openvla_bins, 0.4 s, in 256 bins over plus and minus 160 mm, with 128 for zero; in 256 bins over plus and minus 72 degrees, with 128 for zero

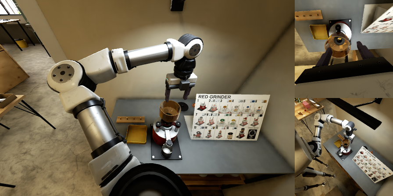R 135 0 487, 0 74 67, 99 -12 13, 79. Base. Head 4 44. Camera 664, 0 -72 -69

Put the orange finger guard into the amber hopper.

187 95 167 121 95 92 71 128 128 128 128 128
